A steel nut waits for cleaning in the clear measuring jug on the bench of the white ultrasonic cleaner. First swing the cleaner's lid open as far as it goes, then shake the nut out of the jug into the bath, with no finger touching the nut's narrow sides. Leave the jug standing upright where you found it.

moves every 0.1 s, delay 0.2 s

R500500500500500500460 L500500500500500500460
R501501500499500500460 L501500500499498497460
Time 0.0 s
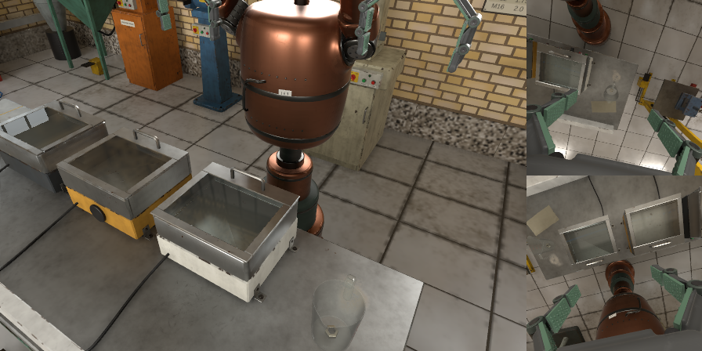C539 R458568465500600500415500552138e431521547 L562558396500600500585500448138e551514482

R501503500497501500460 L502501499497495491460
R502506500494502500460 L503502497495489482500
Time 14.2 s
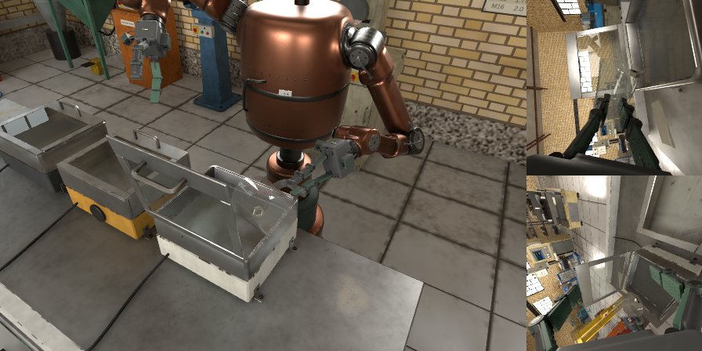C539 R424605466498564423502577564138e397541596 L524649421423511437532592478020e632678519

L499500501
hold
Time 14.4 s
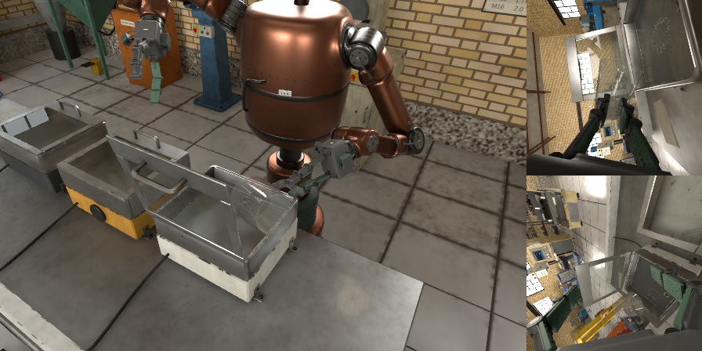C539 R424605466498564423502577564138e397541596 L523649421423510437532591476020e632678520

hold
hold
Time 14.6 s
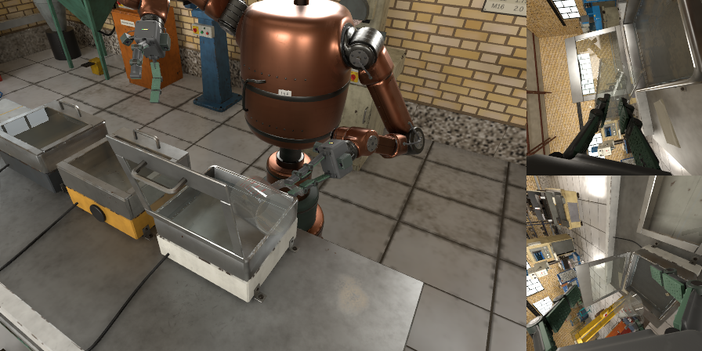C539 R424605466498564423502577564138e397541596 L523649421423510437533591476020e632678520

hold
hold
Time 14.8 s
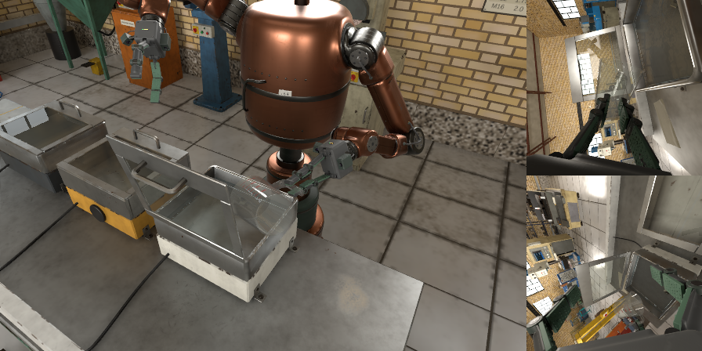C539 R424605466498564423502577564138e397541596 L523649421423510437533591476020e632678520

L501499501
hold
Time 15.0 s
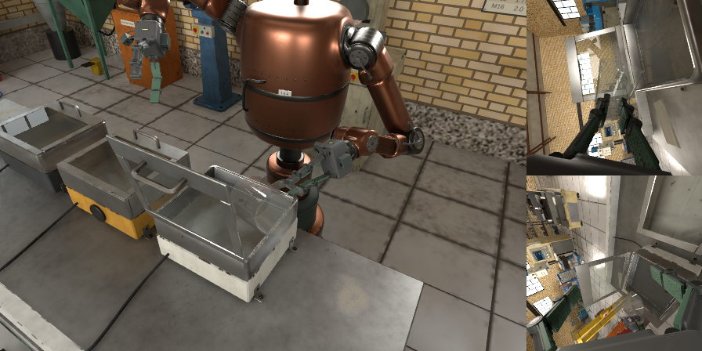C539 R424605466498564423502577564138e397541596 L523649421423511437533591476020e632678520

hold
hold
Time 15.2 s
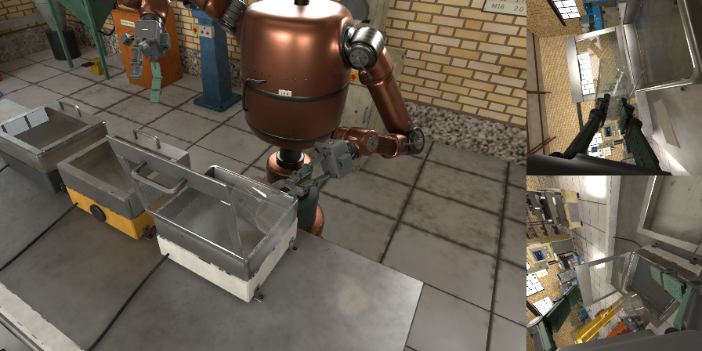C539 R424605466498564423502577564138e397541596 L523649421423510437532591476020e632678520

hold
L502498498505499504500
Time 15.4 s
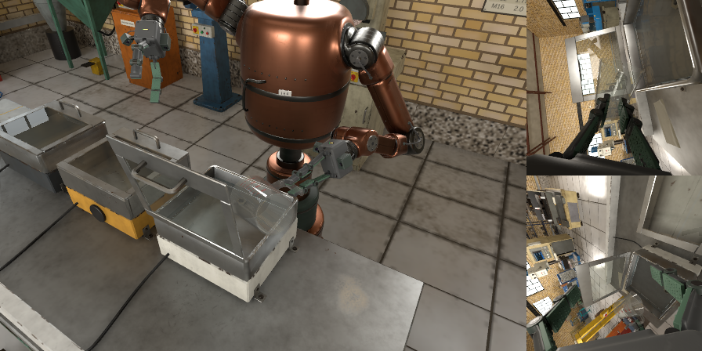C539 R424605466498564423502577564138e397541596 L523649422423510437532591476020e632678520

L505496495511498508500
L508493490521496515500
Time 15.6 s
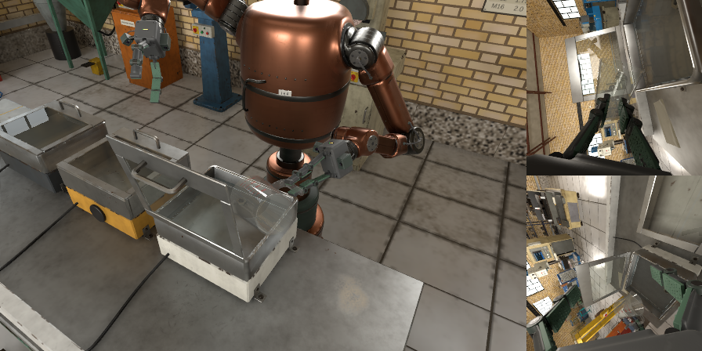C539 R424605466498564423502577564138e397541596 L523649422423511437532592476020e632678520

L511491486529495521500
L514489482536494527500e484507491
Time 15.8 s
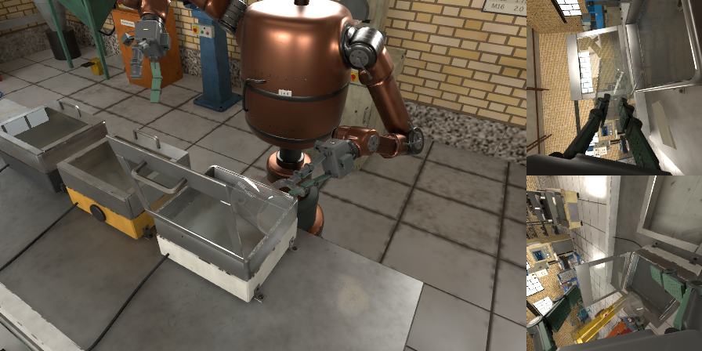C539 R424605466498564423502577564138e397541596 L524649420423512437527595485020e631679519

L516489480540493530500e482508489
L519489477542491533500e478509490
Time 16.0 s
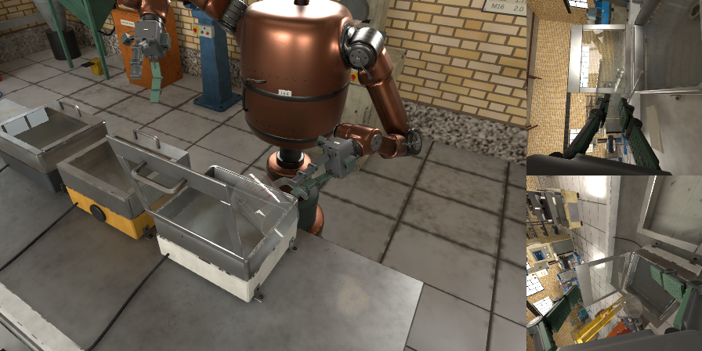C539 R424605466498564423502577564138e397541596 L526647418424514437516599502020e629680518

L522490474541489534500e473512492
L527493470540487536500e467515496
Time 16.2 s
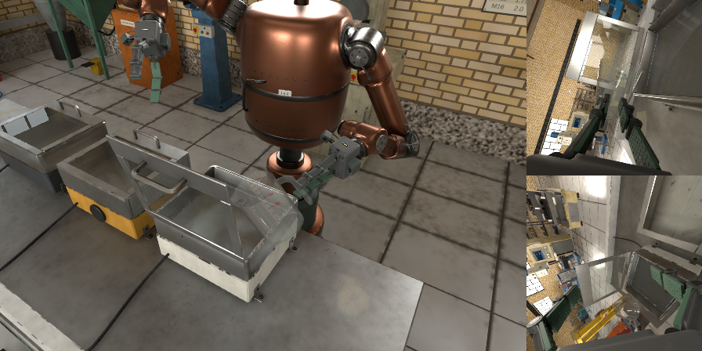C539 R424605466498564423502577564138e397541596 L528646415424515437499597525020e627681516

L532496466537485537500e460516499
L539500461535481538500
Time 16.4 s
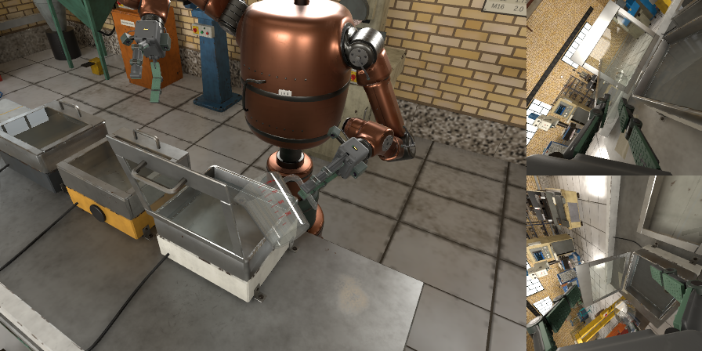C539 R424605466498564423502577564138e396541596 L532644410425516436481587545020e623682515

L544504456533478538500
L547512454532476538500
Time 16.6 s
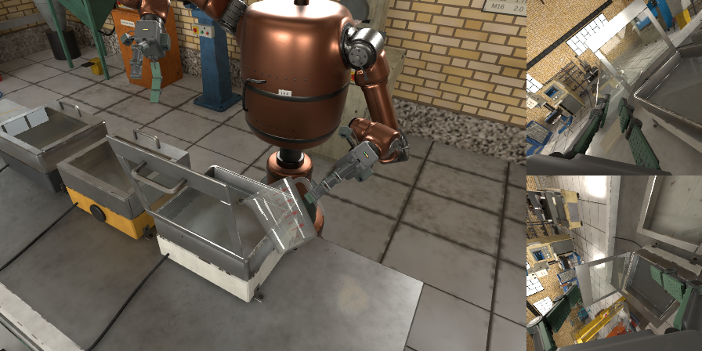C539 R424605466498564423502577564138e397541596 L537644405427515433461572558020e617685515

L547521454531476537500
L543529459527478533500
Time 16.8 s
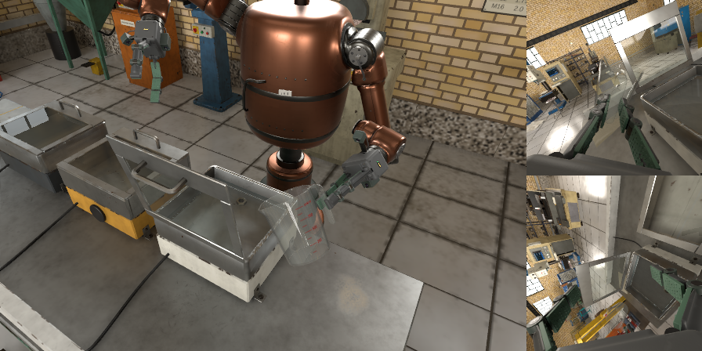C539 R424605466498564423502577564138e397541596 L544645398433514427442551563020e608688516

L537537465523481528500
L529549473518485522500
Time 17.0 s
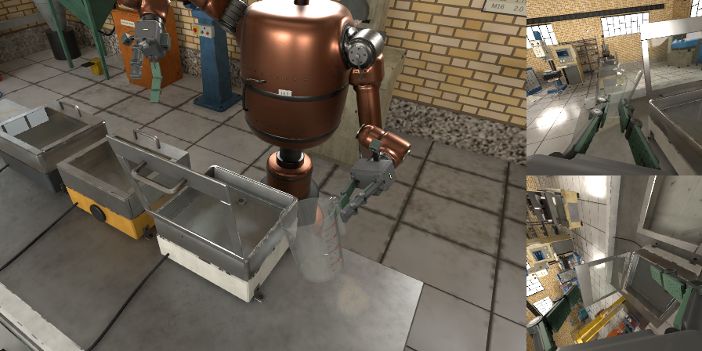C539 R424605466498564423502577564138e397541596 L551648391440514422427529562020e599690516

L522561479513488516500e475505515
L514572487509492510500
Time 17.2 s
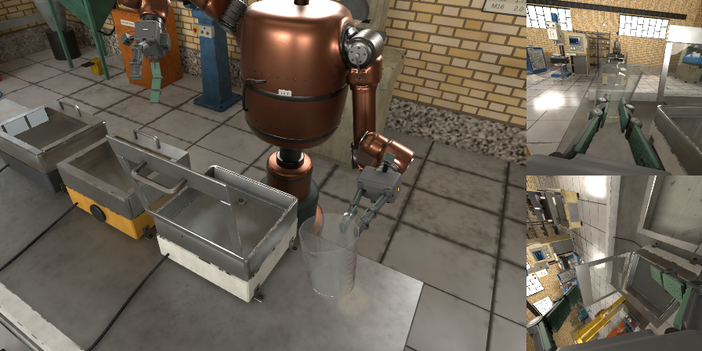C539 R424605466498564423502577564138e397541596 L556655386445515418419512557020e593691516

L508578493
L504579498
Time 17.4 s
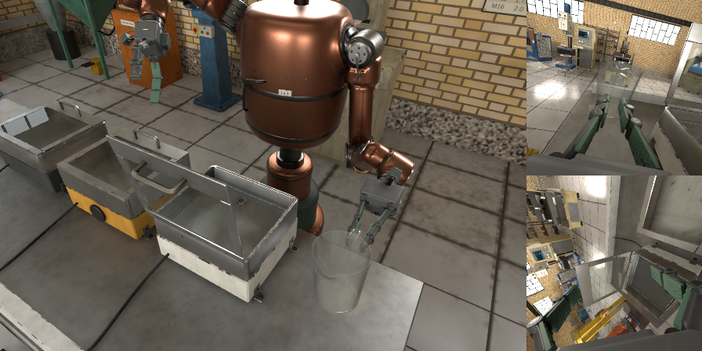C539 R424606466498564423502577564138e397541596 L558665383448516416415503553020e590692519

L502575500500499501500
L502564501
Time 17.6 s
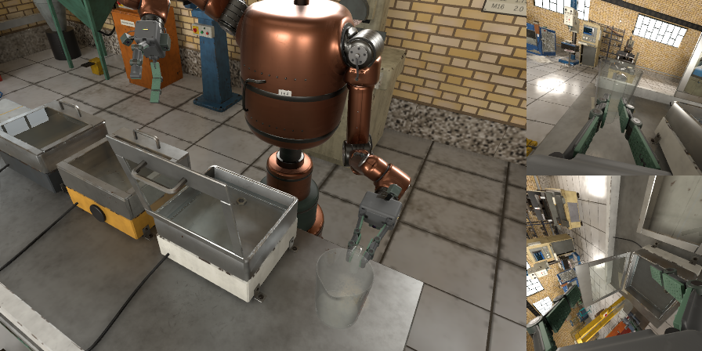C539 R424605466498564423502577564138e397541596 L559677382449517416415500552020e590693523

L501551501
L501538501
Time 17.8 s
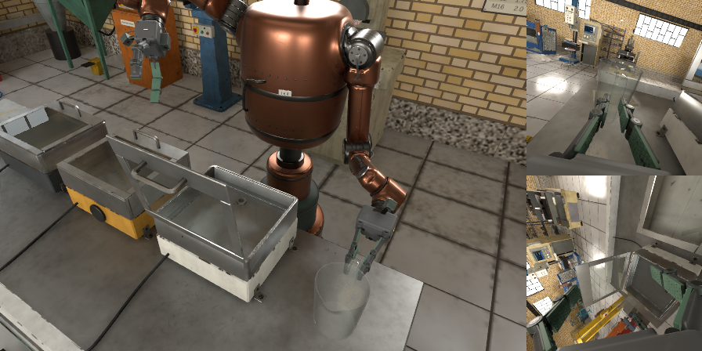C539 R424605466498564423502577564138e396541596 L559688382449516416414500552020e591693526

L500528500
L501517500
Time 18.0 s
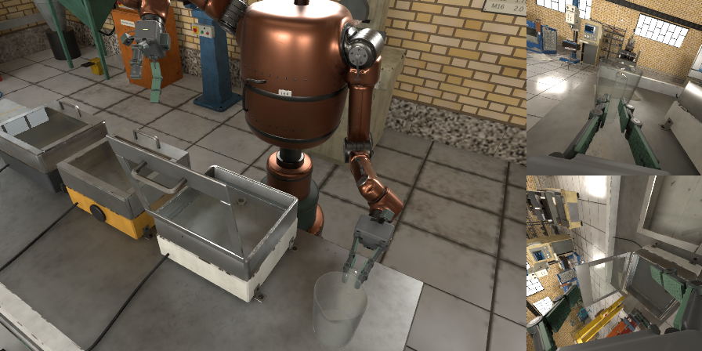C539 R424605466498564423502577564138e396541596 L559695382449516415414500552020e592693527

L500509500501500500525
hold
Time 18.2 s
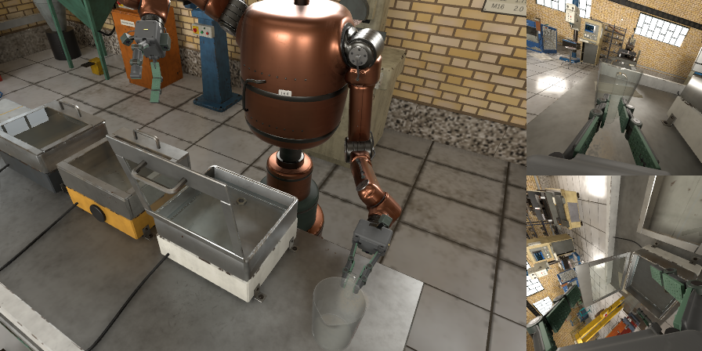C539 R424605466498564423502577564138e396541596 L559698382449517415414500552020e593693528

L500501501
hold
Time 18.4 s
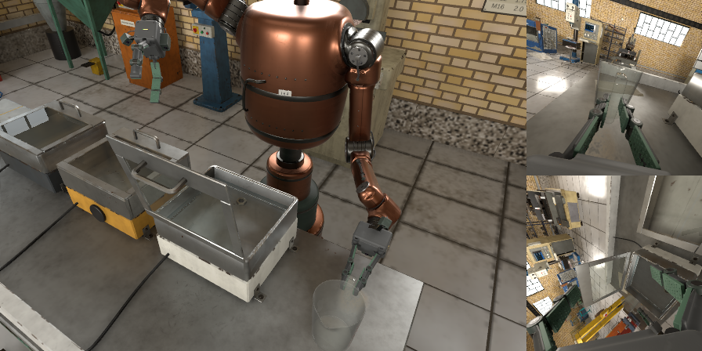C539 R424605466498564423502577564138e396541596 L559699382449517416414500552026e593693528

hold
hold
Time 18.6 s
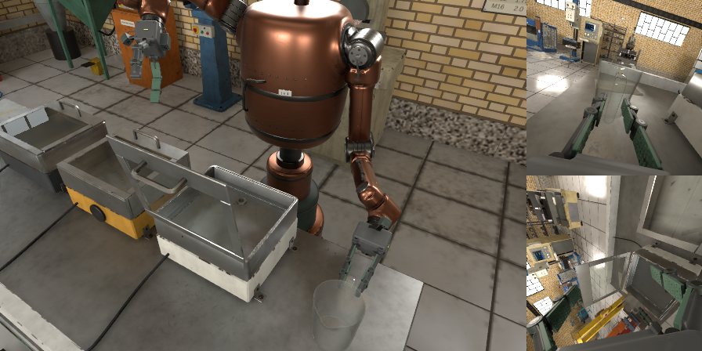C539 R424605466498564423502577564138e397541596 L559699382449517416414500552043e593693528

L501500501500500500524
L505498507
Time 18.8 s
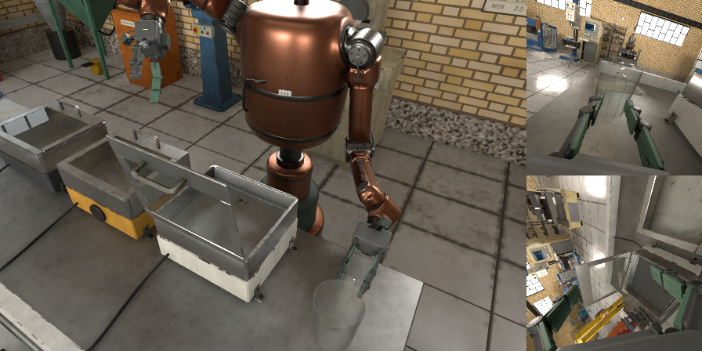C539 R424605466498564423502577564138e397541596 L559699382449517416414500552046e593693528

L510496516500500500540
L518491529500500500540
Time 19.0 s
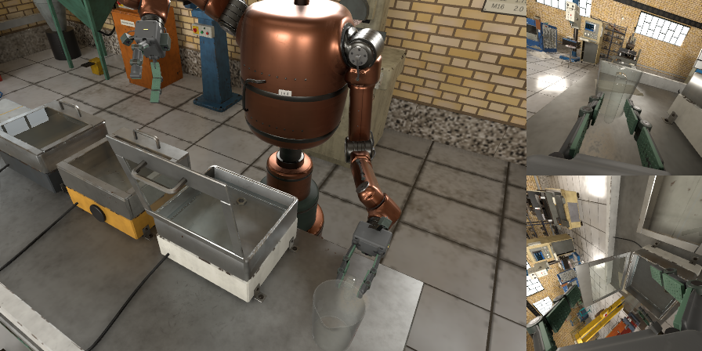C539 R424605466498564423502577564138e397541596 L560699383449517416414500552051e593693528

L523486540500500500540
L527482546500501500540e524493544
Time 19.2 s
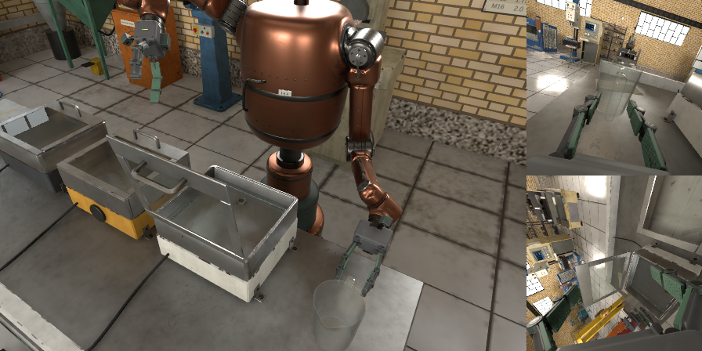C539 R424606466498564423502577564138e397541596 L562698386449517416414500551067e594692531

L526480546500501500540e525492544
L522482538500501500540e523491536
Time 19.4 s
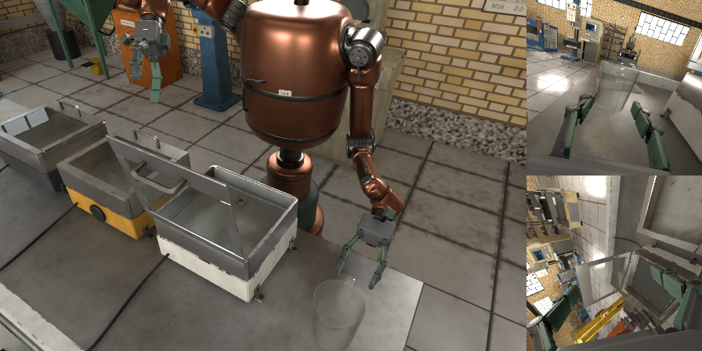C539 R424605466498564423502577564138e397541596 L566696393450518415414500551085e597692538

L516487528500501500540
L509492517500501500535
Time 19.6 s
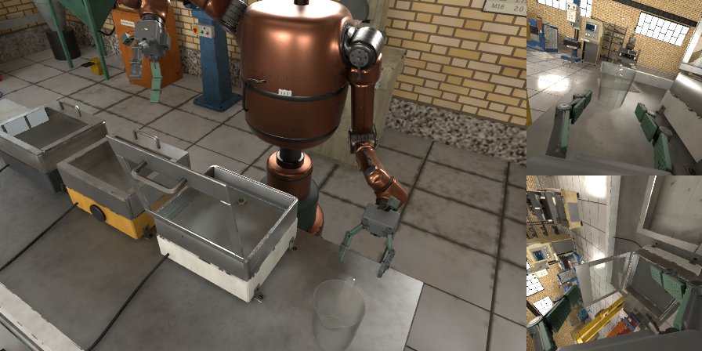C539 R424605466498564423502577564138e396541596 L570693399449518416414500551102e600691544

hold
hold
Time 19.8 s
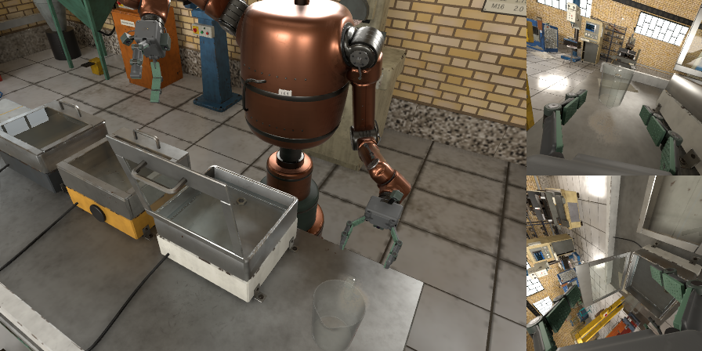C539 R424605466498564423502577564138e396541596 L572691403449518416414500552120e602690547

L501499501
hold
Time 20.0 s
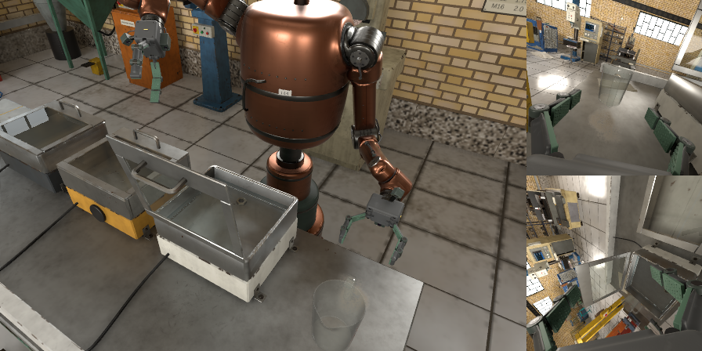C539 R424605466498564423502577564138e396541596 L572691403449518416415500552137e603689548

hold
hold
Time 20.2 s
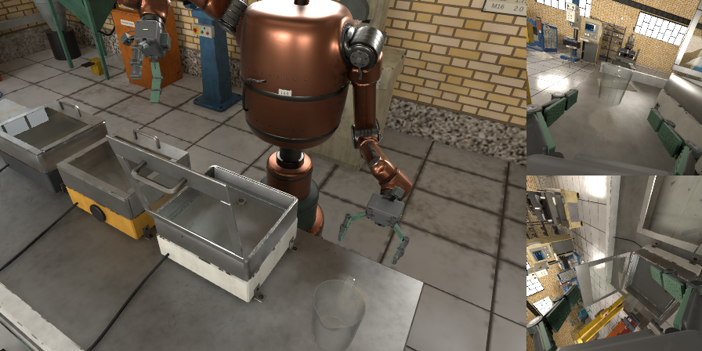C539 R424605466498564423502577564138e397541596 L572691403449518416415500552137e603689548

hold
hold
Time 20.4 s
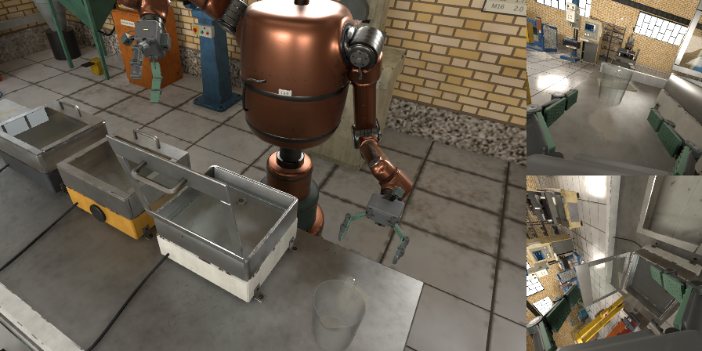C539 R424605466498564423502577564138e397541596 L572691403449518416415500552137e603689548

hold
hold
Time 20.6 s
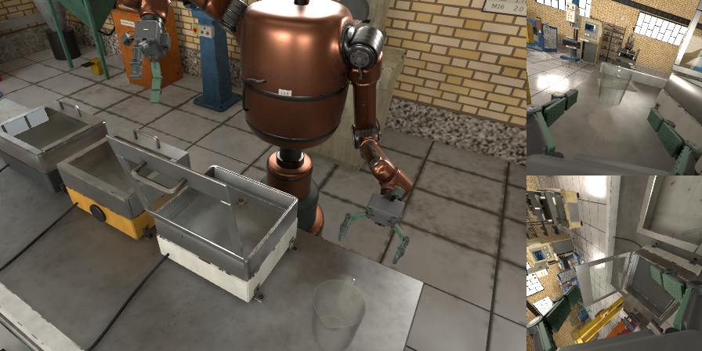C539 R424605466498564423502577564138e397541596 L572691403449518416415500552137e603689548

hold
hold
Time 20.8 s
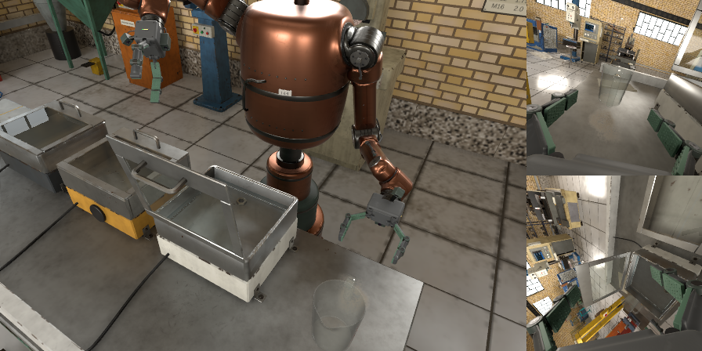C539 R424605466498564423502577564138e397541596 L572691403449518416415500552137e603689548

hold
hold
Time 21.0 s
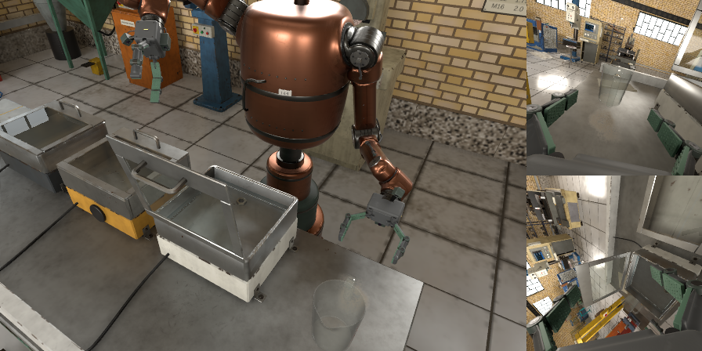C539 R424605466498564423502577564138e397541596 L572691403449518416415500552137e603689548

hold
hold
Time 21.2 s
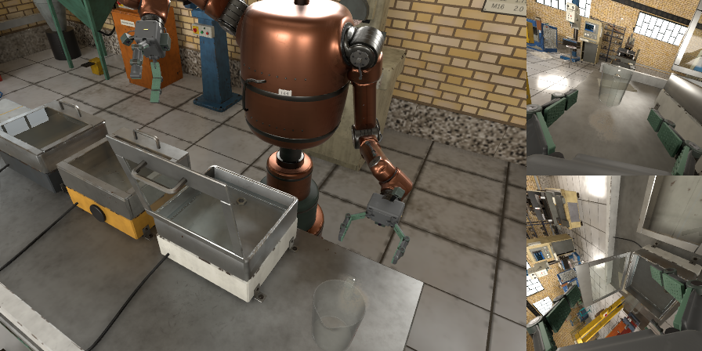C539 R424605466498564423502577564138e397541596 L572691403449518416415500552137e603689548

hold
hold
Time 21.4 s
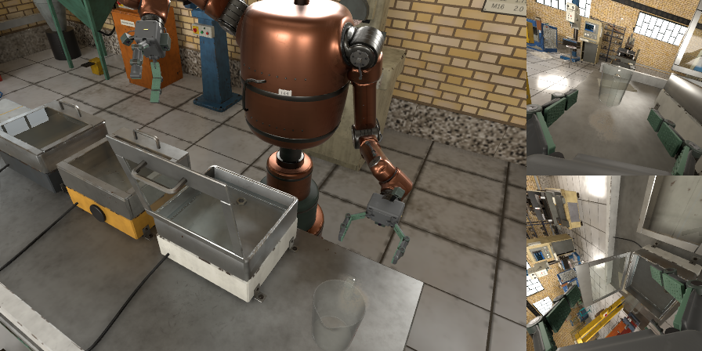C539 R424605466498564423502577564138e397541596 L572691403449518416415500552137e603689548

hold
hold
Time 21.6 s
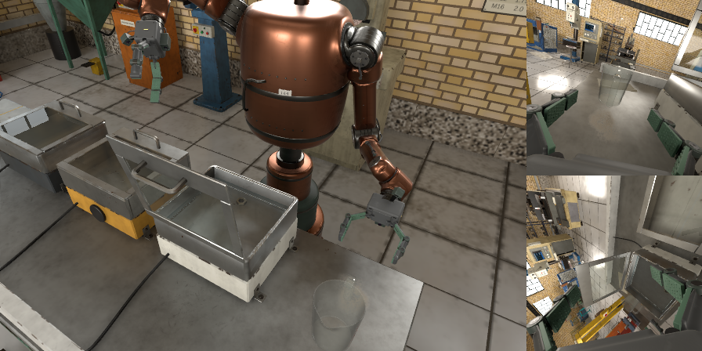C539 R424605466498564423502577564138e397541596 L572691403449518416415500552137e603689548

done
